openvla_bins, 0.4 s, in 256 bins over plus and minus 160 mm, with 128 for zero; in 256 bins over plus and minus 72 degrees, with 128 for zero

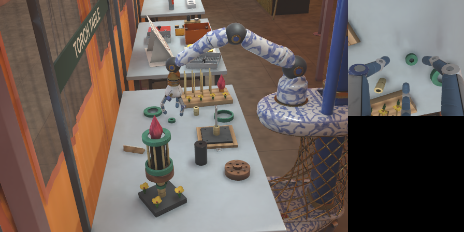R 3 -30 1925, 3 85 52, -70 -36 62, 80, tips 0 -48 147, 41 24 147, -42 24 147. Base. Camera 985, -6 -87 -49

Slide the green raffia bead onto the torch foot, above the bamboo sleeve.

119 133 140 126 129 126 145 128 128 128 128 128 128 128 128 128 128 128 128
